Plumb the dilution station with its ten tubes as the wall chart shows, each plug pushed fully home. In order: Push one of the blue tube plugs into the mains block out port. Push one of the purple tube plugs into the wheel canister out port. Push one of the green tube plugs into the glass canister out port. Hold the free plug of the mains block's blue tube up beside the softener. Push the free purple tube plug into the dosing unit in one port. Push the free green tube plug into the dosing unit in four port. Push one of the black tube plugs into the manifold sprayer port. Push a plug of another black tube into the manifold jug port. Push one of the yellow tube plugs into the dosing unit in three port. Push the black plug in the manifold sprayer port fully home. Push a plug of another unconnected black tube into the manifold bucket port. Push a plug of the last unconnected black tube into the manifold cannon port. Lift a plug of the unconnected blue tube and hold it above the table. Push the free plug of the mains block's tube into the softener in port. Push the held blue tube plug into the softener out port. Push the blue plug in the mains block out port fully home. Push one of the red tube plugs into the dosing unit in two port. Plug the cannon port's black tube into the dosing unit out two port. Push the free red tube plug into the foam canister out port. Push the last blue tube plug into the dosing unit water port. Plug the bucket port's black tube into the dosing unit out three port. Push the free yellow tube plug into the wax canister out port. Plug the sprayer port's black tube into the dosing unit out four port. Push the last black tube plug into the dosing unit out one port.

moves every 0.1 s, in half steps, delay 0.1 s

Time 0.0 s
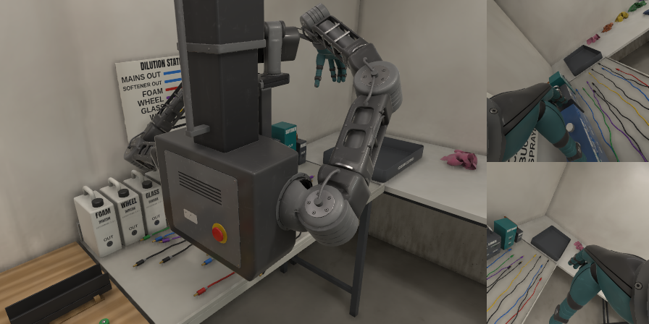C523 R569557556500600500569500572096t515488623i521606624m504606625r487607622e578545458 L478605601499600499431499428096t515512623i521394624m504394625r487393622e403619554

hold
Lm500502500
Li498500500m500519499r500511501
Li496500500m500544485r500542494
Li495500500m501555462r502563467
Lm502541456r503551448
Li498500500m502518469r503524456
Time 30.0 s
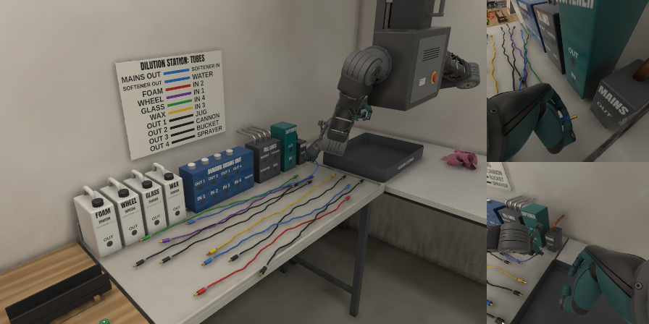C523 R645637699486589457425519563010t518529606i517565608m506543574r490540566e757579677 L584684689501587549580470552001t517465606i519443608m507455562r490457555e587624589

L516514520499468490500e504476554
L506518521499474492500t503481489i504518488e504474552
L495518523500484496500t504480488e495476545
L485512524500494498500i504519487e488476538
L486506516e491486523
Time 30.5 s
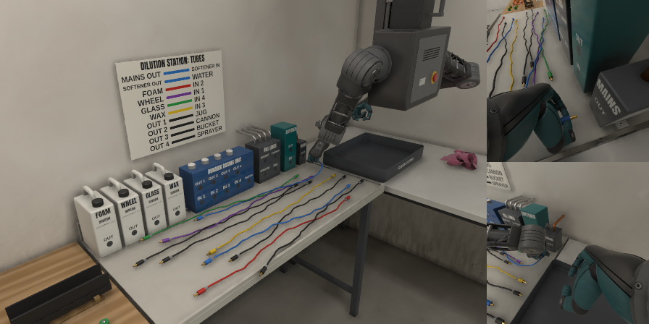C523 R645637699485589457425519563010t518529606i517565608m506543574r490540566e757579677 L586688694495587548564466569001t517465606i519443608m507455562r490457555e587618603

Le495494509
hold
hold
hold
L500500500500498500500
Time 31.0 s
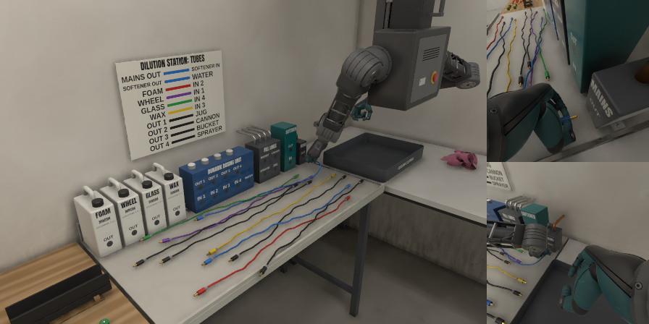C523 R645637699485589457425519563010t518529606i517565608m506543574r490540566e757579677 L584689696495588548564466569001t517465606i519444608m507455562r490457555e586616605

hold
hold
L500500500
hold
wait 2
L491500511500498502500e493490513
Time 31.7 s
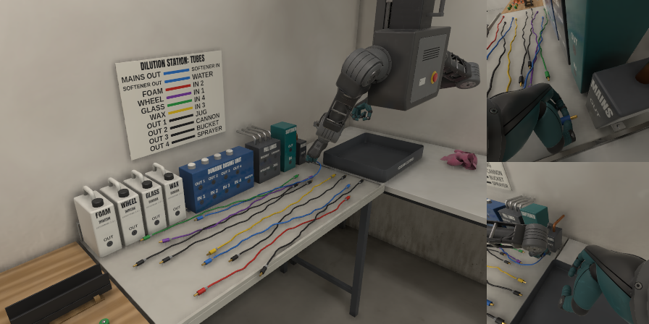C523 R645637699485589457425519563010t518529606i517565608m506543574r490540566e757579677 L584689696495587548563466569001t517465606i519444608m507455562r490457555e586616606

L480500520502498504500e487480528
L477500527502498504500e485476530
L478500523502496502500e489476529
L484500518e493480523
L485498514e494482517
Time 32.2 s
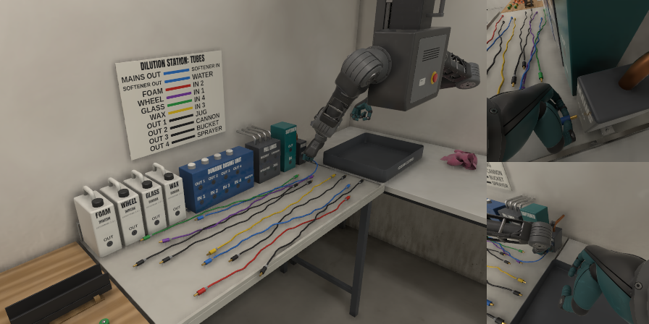C523 R645637699485589457425519563010t518529606i517565608m506543574r490540566e757579677 L579689701491586549563466570001t517465606i519444608m507455562r490457555e584611611

L493500507
hold
hold
hold
hold
L495494507
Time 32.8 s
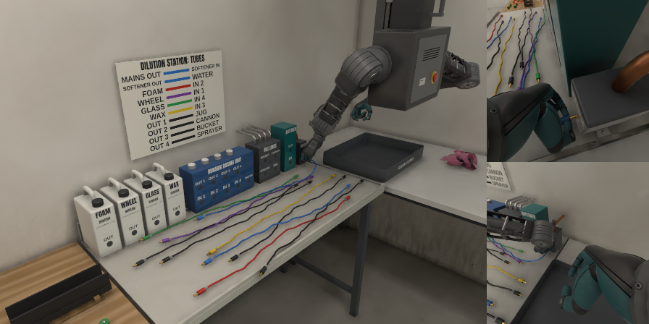C523 R645637699485589457425519563010t518529606i517565608m506543574r490540566e757579677 L577689702491586549562466570001t517465606i519443608m507455562r490457555e583609614

L491490511e493488511
L488488517e492484517
L484488522e494482519
L486490522e498482518
L484490522e498482516
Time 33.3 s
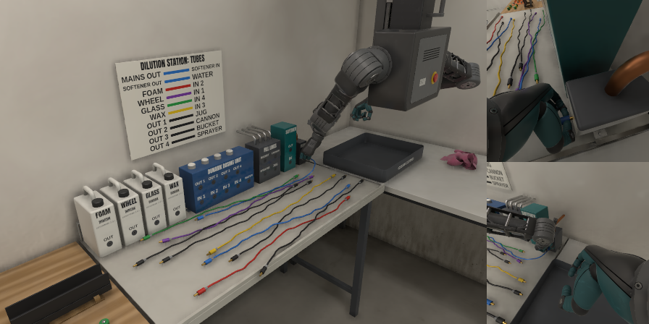C523 R646637698486589456425519563010t518529606i517565608m506543574r490540566e757579677 L576689703492587549562466571001t516465606i519443608m507455562r490457555e582607616

L483490524e500482516
L483488524t504481488e500482516
L485488524
L483486526504502504500
L483488524507500507500
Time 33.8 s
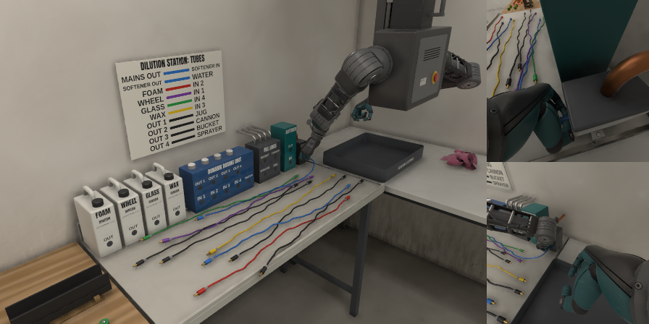C523 R646637698486589456425519563010t518529606i517565608m506543574r490540566e757579677 L575689704492587548562466571001t516464605i518442608m507455562r490457555e582604619

L484488522509498509500e510504499
Le510504499
hold
hold
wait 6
L493488509t502490495i502511494
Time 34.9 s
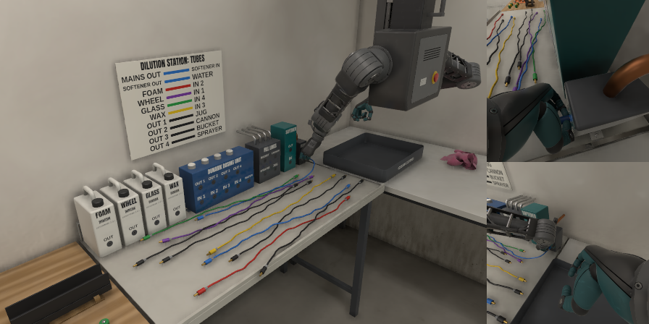C523 R646637698486589456425519563010t518529606i517565608m506543574r490540566e757579677 L575689704488585551562466571001t516464606i518442608m507455562r490457555e583606617

L502486496502502504500t499500500i500501500e495522474
L508472479t500502500i500498500
L511454458500504502500t500504500i500497499
L501444437500514502500t501506500i500494499m500501503r500501503
L485444423500524502500t501505501m500501507r500502506
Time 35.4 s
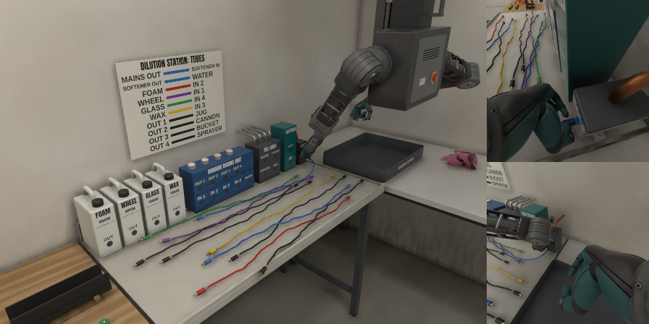C523 R646637699485589457425519563010t518529606i517565608m506543574r490540566e757579677 L577683700487584553564466569003t515466606i518441608m507455562r490457555e578611609

L476442412498532504500m500502507r500503507
L475440406498534504500t501501501m500501507r500501506
L473442406498536504500t501500500m500500505r500500504e444512381
L471444407498536504500r500500503e458508376
L469446405500534504500m500499502e446488381
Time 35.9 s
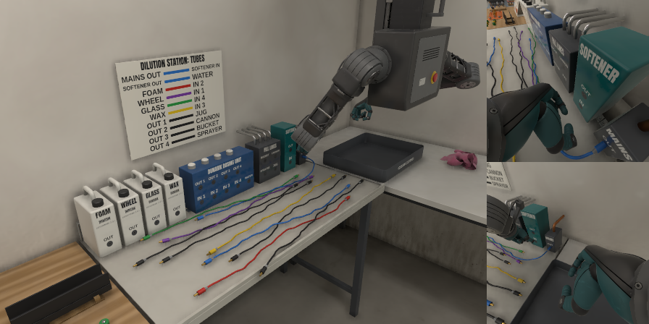C523 R645637699485589457425518563010t518529606i517565608m506543574r490540566e757579677 L572667678500584554581469549010t517471607i518435608m507457572r490460564e559616582

L461448408500534504500e433464387
L457454406498536504500e433448387
L455462406498536504500e436434382
L451468407500536504500e442418380
L447470407500536504500
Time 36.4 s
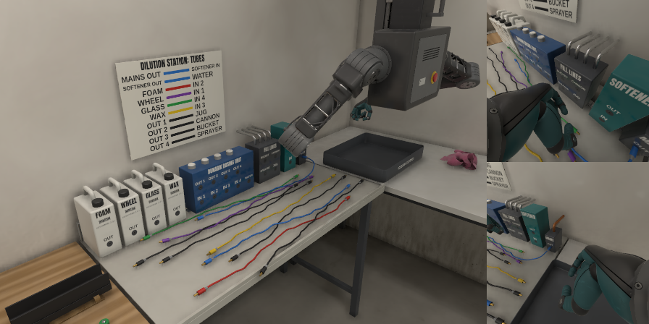C523 R645637699485589457425519563010t518529606i517565608m506543574r490540566e757579677 L563655653514585551593472521010t517471606i518435608m507456574r490460566e543606551

L443472408498536504500
L441476408498536504500
L441476408500536504500
L441476406500536504500
L439476406500536504500
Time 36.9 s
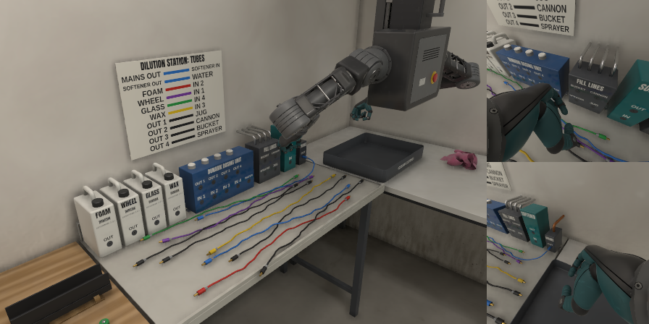C523 R645637699485589457425519563010t518529606i517565608m506543574r490540566e757579677 L548648628527586544596475490010t517471606i518435608m507456574r490460566e534576520

L441478406498538504500
L441478406498538502500
L444478410500536502500
L449478421500530502500
L456482430500526502500
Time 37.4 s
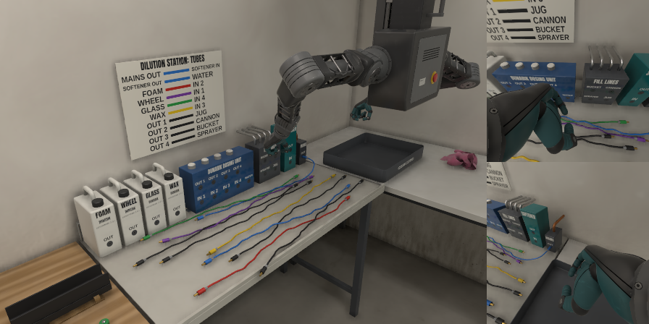C523 R645637699485589456425519563010t518529606i517565608m506543574r490540566e757579677 L533642603537587533588478459010t517471606i518435608m507456574r490460566e541540505

L461484438500524502500
L461486442500524504500
L464486448500522504500
L468488451500522502500
L465486443500524502500
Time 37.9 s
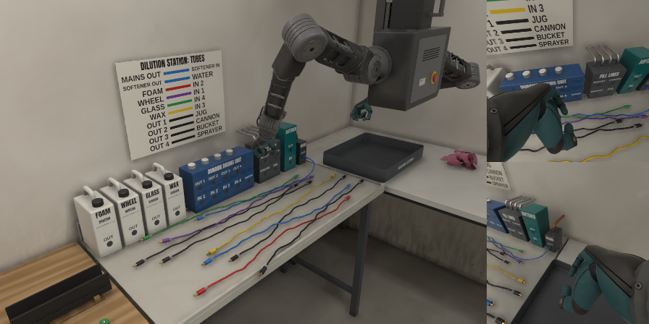C523 R645637699485589457425519563010t518529606i517565608m506543574r490540566e757579677 L522638586541588524578480441010t517471606i518435608m507456574r490460566e542517513

L458482430500528502500e487454562
L458484432500526502500e491472543
L470488449498520500500e491486529
L483494472498512500500
L493496489
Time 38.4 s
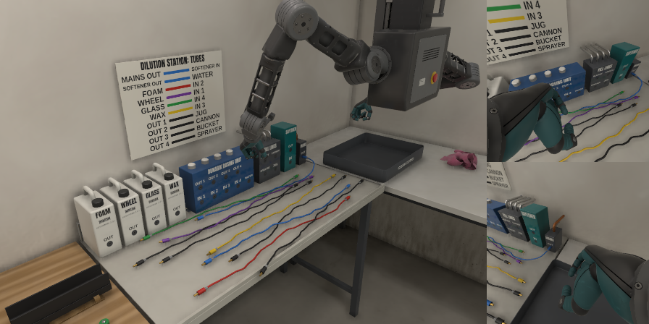C523 R645637699485589457425519563010t518529606i517565608m506543574r490540566e757579677 L513634570544589515563481425010t517471606i518435608m507456574r490460566e538507527

hold
hold
hold
B500501500
B500506500
B500514500
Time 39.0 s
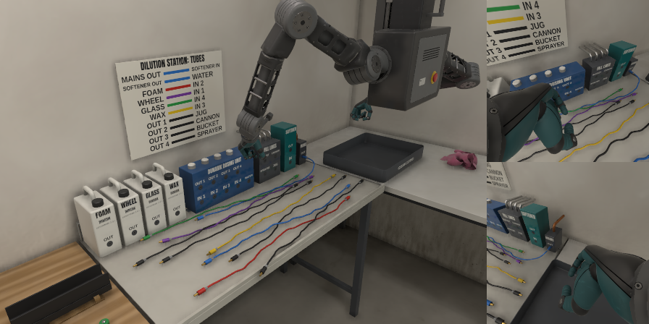C523 R645637699485589457425519563010t518529606i517565608m506543574r490540566e757579677 L512633568544589514562481424010t517471606i518435608m507456574r490460566e538506527

B501524500
B501533500
B500542500
B500550500
B501556500
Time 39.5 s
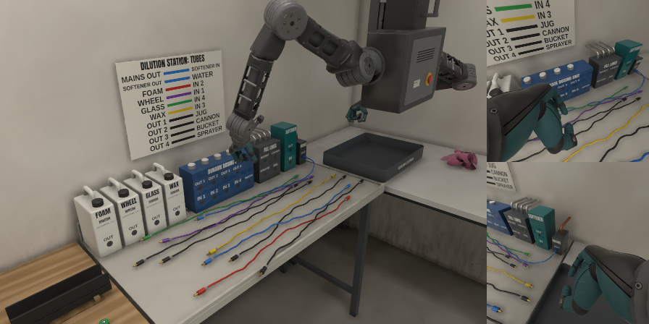C523 R636637690485589457425519563010t518529606i517565608m506543574r490540566e747579667 L502633559544589514562481424010t517471606i518435608m507456574r490460566e528506518

B501561500
B500566500
B500569500
B501571500
B501571500
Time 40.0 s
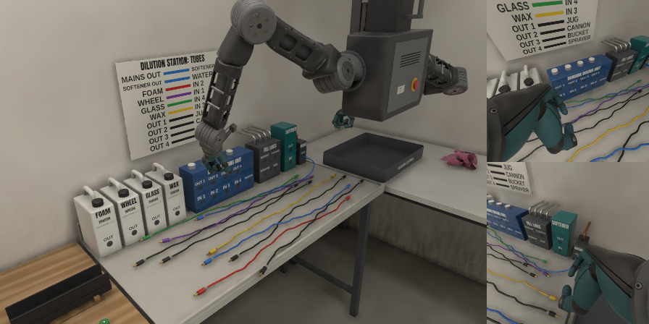C523 R612637666485589456425519563010t518529606i517565608m506543574r490540566e724579644 L479633535544589513562481424010t517471606i518435608m507456574r490460566e504506495

B501570500
B501567500
B500564500
B500559500
L502502500 B501553500
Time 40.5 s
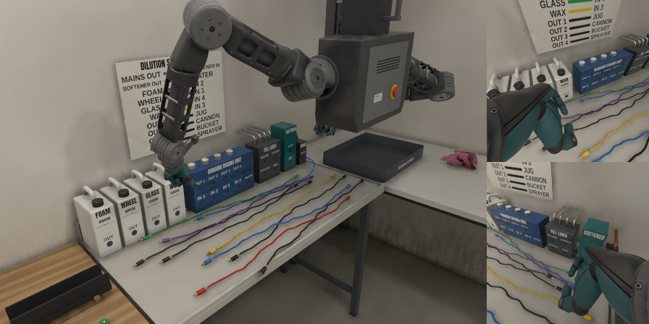C523 R585637641485589457425519563010t518529606i517565608m506543574r490540566e698579619 L452633510544589514562481424010t517471606i518435608m507456574r490460566e478506469

B501545500
B500537500
B500529500
B500520500
B500510500
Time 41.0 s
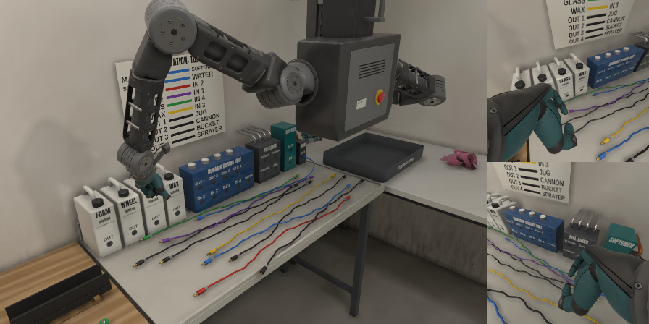C523 R569637625485589456425519563010t518529606i517565608m506543574r490540566e681579603 L436633494544589513562481424010t517471606i518435608m507456574r490460566e462506453

hold
hold
hold
hold
hold
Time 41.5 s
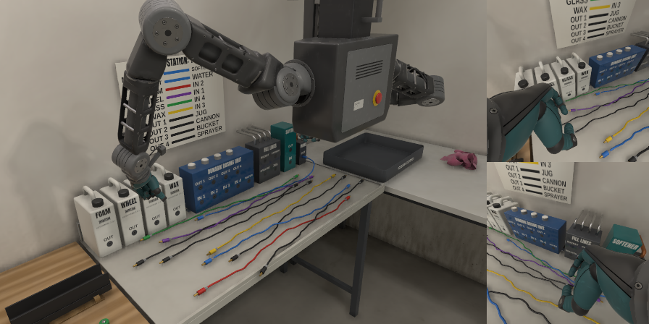C523 R568637623485589457425519563010t518529606i517565608m506543574r490540566e679579601 L434633493544589514562481424010t517471606i518435608m507456574r490460566e460506452

hold
B500505500
B500518499
B501534498
B501547498
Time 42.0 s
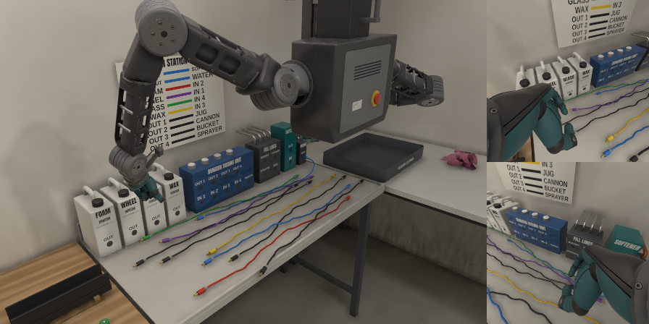C523 R565637621486589457425519563010t518529606i517565608m506543574r490540566e678579599 L432634490544589514562481424010t517471606i518435608m507456574r490460566e458506450

B500551498
B500545498
B500532499
B500515500
hold
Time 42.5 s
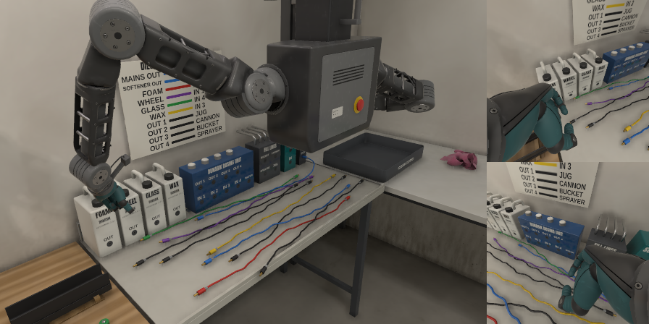C523 R549637604485589457425519564010t518529606i517565608m506543574r490540566e662579582 L414633475544589513561481423010t517471606i518435608m507456574r490460566e441506435

hold
hold
hold
hold
hold
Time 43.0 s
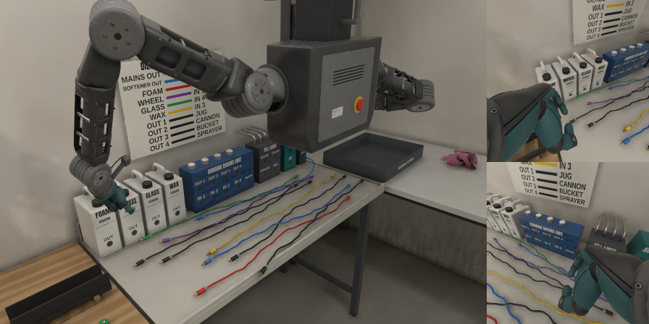C523 R549637605485589457425519564010t518529606i517565608m506543574r490540566e661579582 L415633475544589513561481423010t517471606i518435608m507456574r490460566e441506434

R483510496502506500500
R465522492502514500500
R444536486504522502500
R430546482506530501500t500499500e451592489
R417552477508534501500e431624459
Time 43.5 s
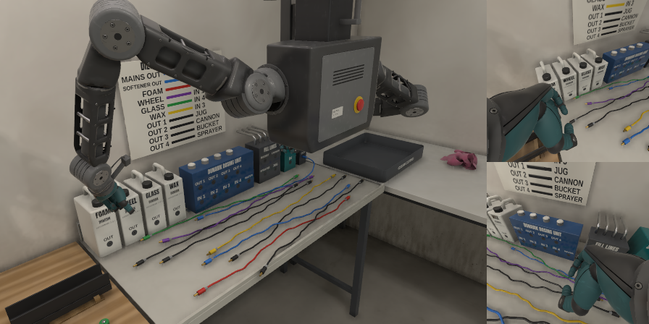C523 R541643603480590461433517573010t518529606i517565608m506543574r490540566e657584585 L415633475544589513561481423010t517471606i518435608m507456574r490460566e441506434

R411556476508536503500
R409556474508536503500
R411556474510536501500i500501500
R411556476510536501500
R411556476508536501500
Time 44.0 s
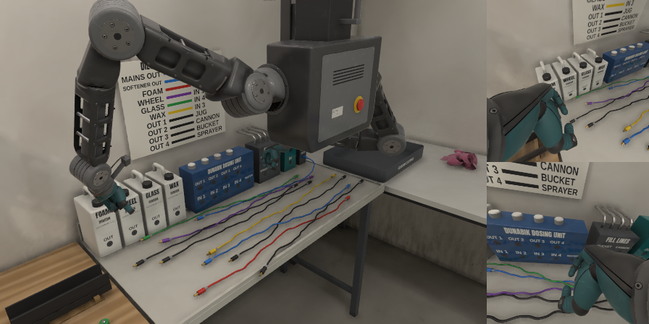C523 R517657598468592476460511591011t518528606i517566608m506543574r490540566e635615569 L415633475544589513561481423010t517471606i518435608m507456574r490460566e441506434

R411556476508536501500e393552425
R411558476508536501500e398538451
R411558476510534501500e402526491
R413556478510532501500e404518521
R417556479508528501500e406510537
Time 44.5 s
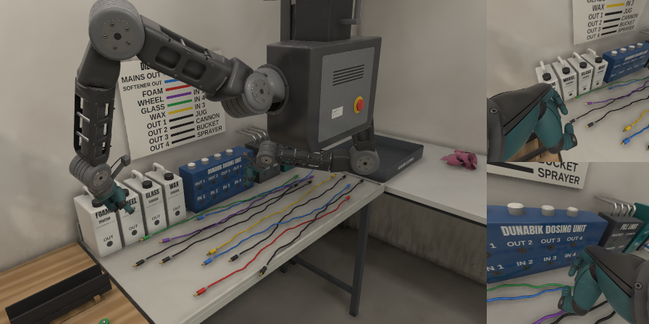C523 R492673592462592493491504600012t518528606i517566608m506543574r490540566e606628555 L415633475544589513561481423010t517471606i518435608m507456574r490460566e441506434

R423558480504522502500e408504539
R430558484502514502500e414498522
R438554487502508502500e424496501
R452544487500504500500
R467532492
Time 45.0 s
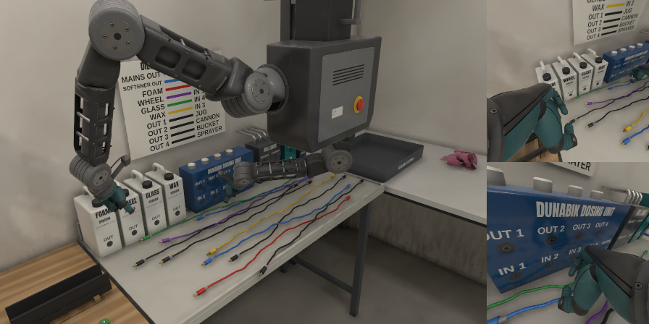C523 R473687588461592503506500600012t518528606i517566608m506543574r490540566e583629561 L415633475544589513561481423010t517471606i518435608m507456574r490460566e441506434

R483518496
hold
hold
hold
hold
hold
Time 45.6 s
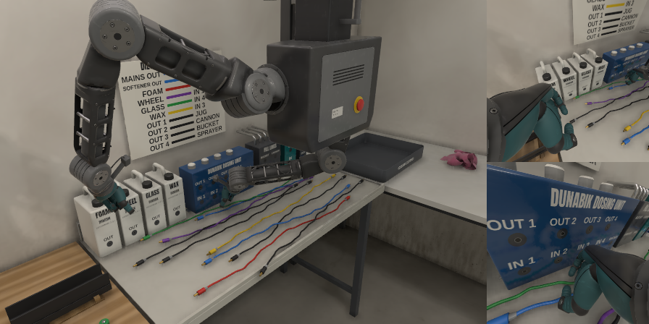C523 R470691587461592502507500600012t518528606i517566608m506543574r490540566e577628560 L415633475544589513561481423010t517471606i518435608m507456574r490460566e441506434

R495508509500504502500
R488518515500510502500e475494513
R484526518500510502500e469492526
R488532515500508502500e471492527
R497534508e480494516
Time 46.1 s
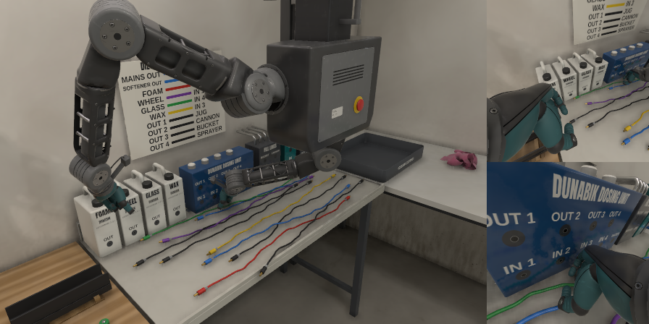C523 R467695590460592505512500599012t518528606i517566608m506543574r490540566e573627562 L415633475544589513561481423010t517471606i518435608m507456574r490460566e441506434

R498528502
R500516500498500500500
R502512500t500505501i500495500
hold
hold
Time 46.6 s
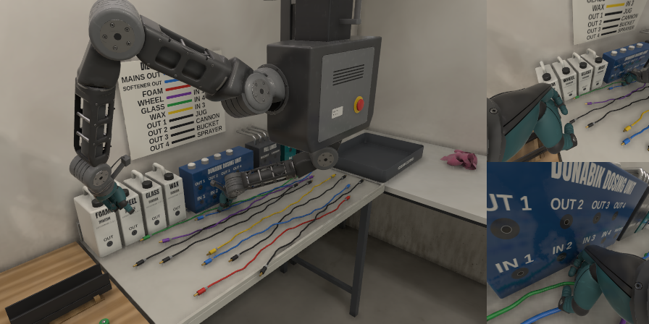C523 R467698591459591504513502599010t517528607i518564608m506543574r490540566e571627564 L415633475544589513561481423010t517471606i518435608m507456574r490460566e441506434

Rt500499500i500495500
Ri500495500
hold
Ri500495500
Ri500495500
